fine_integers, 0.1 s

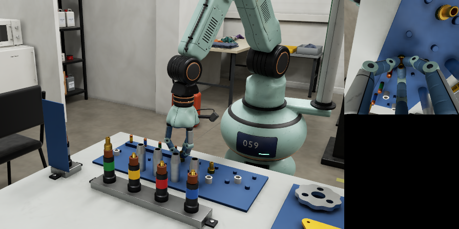R 375 -177 38, 0 0 -100, 98 -18 0, 7, tips 0 -12 146, 9 5 146, -10 6 146. Base. Camera 1252 136 469, -88 -35 -32, -37 93 2
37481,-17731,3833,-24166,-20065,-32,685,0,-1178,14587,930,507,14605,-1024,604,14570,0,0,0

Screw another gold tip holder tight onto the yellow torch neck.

37482,-17731,4233,-24168,-20066,-33,0,0,-579,14287,30,7,14105,-224,104,14170,-14,7,0
